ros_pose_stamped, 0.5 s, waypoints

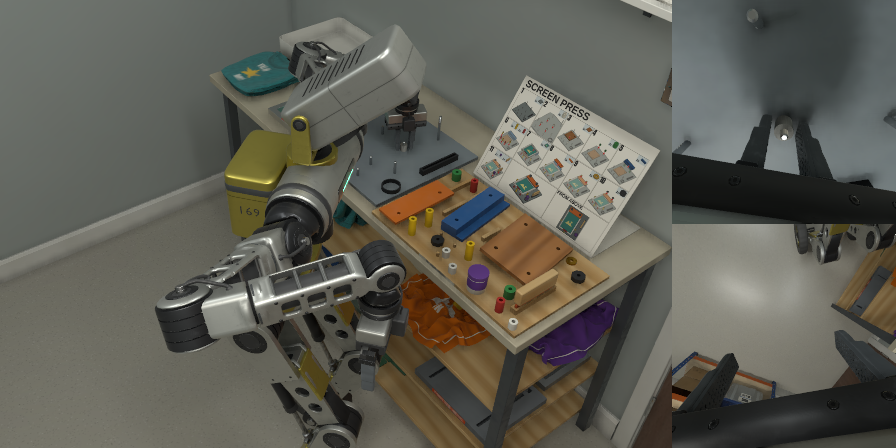R 264 -365 1090, 0 0 -100, 0 100 0, 110. L 120 595 832, 0 1 -100, 90 43 0, 28. Base. Camera 414 -1105 2051, -21 72 -66, 96 28 -1
right_pose: {position: {x: 0.2644, y: -0.3646, z: 1.0902}, orientation: {x: 0.000, y: -1.000, z: 0.000, w: 0.000}}
right_gripper: {position: 0.1100}
left_pose: {position: {x: 0.1200, y: 0.5947, z: 0.8322}, orientation: {x: -0.535, y: -0.845, z: -0.003, w: 0.002}}
left_gripper: {position: 0.0282}
base: {forward: 0.0000, left: 0.0000, turn_left: 0.000}

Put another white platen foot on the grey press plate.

right_pose: {position: {x: 0.2645, y: -0.3649, z: 1.0902}, orientation: {x: 0.000, y: -1.000, z: 0.000, w: 0.000}}
left_pose: {position: {x: 0.1469, y: 0.5481, z: 0.8918}, orientation: {x: -0.603, y: -0.797, z: -0.004, w: 0.001}}
